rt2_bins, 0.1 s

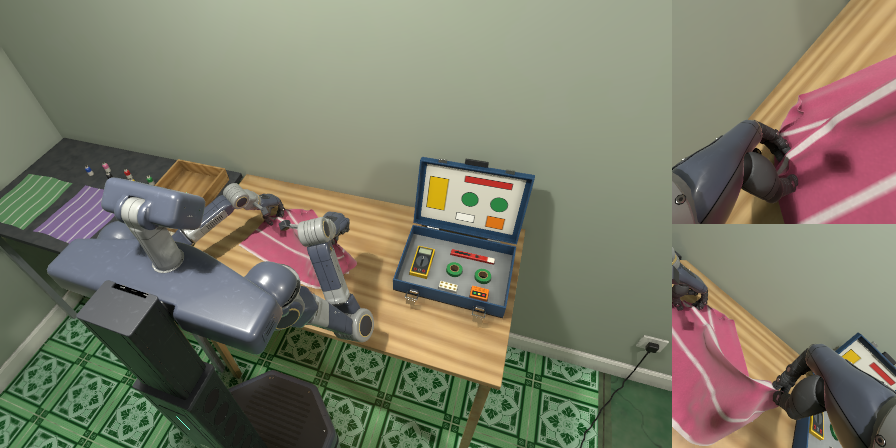R 426 -194 200, 14 0 -99, 99 7 14, 0, tips 15 35 124, 24 47 125, 7 48 125, -10 43 56, -22 42 51. L 590 130 15, 1 0 -100, -95 30 -1, 26, tips 15 -24 124, 24 -65 125, 6 -65 125, -10 -40 66, -22 -39 60. Base. Camera -367 -630 1250, 60 32 -74, 37 -92 -10

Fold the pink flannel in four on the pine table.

0 128 128 128 128 128 128 254 128 128 128 128 128 128 128 128 128 128 128 128 128 128 128 128 128 128 128 128 128 209 128 127 128 128 129 128 128 129 128 128 128 128 128 128 128 128 128 128
